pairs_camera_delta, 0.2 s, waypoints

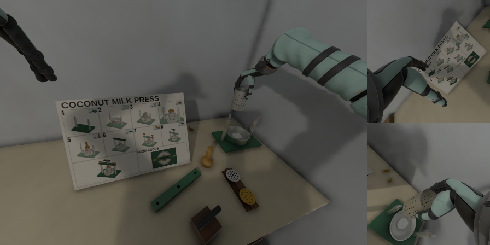R 244 -123 515, -6 82 57, -30 -56 77, 52, tips 13 8 105, 18 73 105, 3 72 105. L -204 -46 151, -6 82 57, 20 57 -80, 81, tips 13 10 103, 18 -89 104, 3 -90 105. Base. Camera 452, 6 -82 -57

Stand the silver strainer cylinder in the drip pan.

R: position x=+32 y=+28 z=+28 rotation rx=+0.1 ry=+0.2 rz=-0.1 grip=-15 thumb thumb_x=+0 thumb_y=+27 thumb_z=-6 index index_x=-1 index_y=-17 index_z=-2 middle middle_x=+1 middle_y=-11 middle_z=-2 | L: position x=+0 y=+0 z=+0 rotation rx=+0.0 ry=+0.0 rz=+0.1 | base forward=+0 left=+0 turn_left=+0.0
